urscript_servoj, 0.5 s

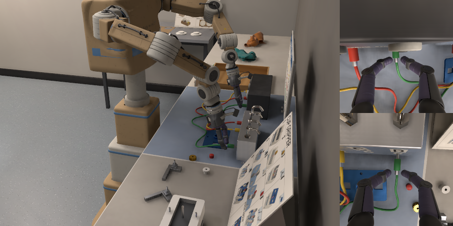R joints 87 29 -124 83 -43 -14 -127, 491 -273 906, 31 1 -95, 1 -100 -1, 22, tips 0 -20 146, 0 19 146. L joints 83 10 -121 72 -38 -8 -114, 502 100 905, 31 -21 -93, 0 -98 22, 18, tips 0 18 146, 0 -16 146. Torso joints 634. Base. Camera 647 -1442 1647, -28 84 -46, 95 30 -2
servoj([1.5106, 0.5048, -2.1556, 1.4417, -0.7571, -0.2383, -2.2171]) # right
rq_move(211) # right
set_thumb([0.000, -0.020, 0.146]) # right
set_index([0.000, 0.019, 0.146]) # right
servoj([1.4532, 0.1683, -2.1149, 1.2493, -0.6638, -0.1458, -1.9881]) # left
rq_move(220) # left
set_thumb([0.000, 0.018, 0.146]) # left
set_index([0.000, -0.016, 0.146]) # left
set_torso([0.634])
set_base([0.000, 0.000, 0.0000])

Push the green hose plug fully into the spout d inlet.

servoj([1.5095, 0.5073, -2.1562, 1.4449, -0.7548, -0.2418, -2.2175]) # right
rq_move(207) # right
set_index([0.000, 0.020, 0.147]) # right
servoj([1.4733, 0.1992, -2.1048, 1.3469, -0.6844, -0.1956, -1.9510]) # left
rq_move(198) # left
set_thumb([0.000, 0.023, 0.146]) # left
set_index([0.000, -0.022, 0.147]) # left
set_base([0.000, 0.000, -0.0005])
